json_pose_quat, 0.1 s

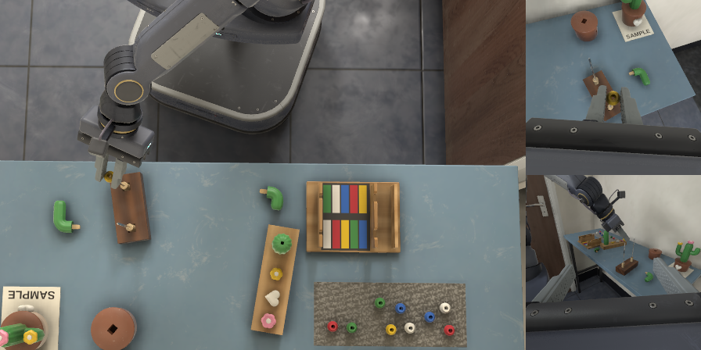R 356 -317 277, 34 93 -11, 94 -33 11, 110. L 538 18 190, 64 -6 -76, -9 -100 0, 19. Base. Camera 604 321 1434, -12 -5 -99, -34 94 0
{"right": {"position": [0.356, -0.317, 0.277], "rotation": [0.351, -0.586, -0.460, -0.567], "gripper": 0.110}, "left": {"position": [0.538, 0.018, 0.190], "rotation": [0.015, 0.938, -0.041, 0.343], "gripper": 0.019}, "base": [0.000, 0.000, 0.000]}

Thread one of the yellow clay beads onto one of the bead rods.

{"left": {"position": [0.538, 0.018, 0.181], "gripper": 0.015}}
